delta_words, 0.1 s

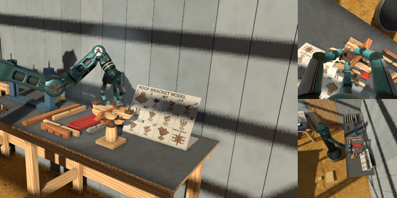R -145 426 1346, 10 99 -2, -84 10 54, 35, tips 0 -23 152, 23 13 152, -23 13 152. Base. Camera 696, 2 29 96, 100 -7 0

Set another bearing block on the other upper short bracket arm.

R left 1 down 25 close 15t500502499i493498497m508498498 B500500500
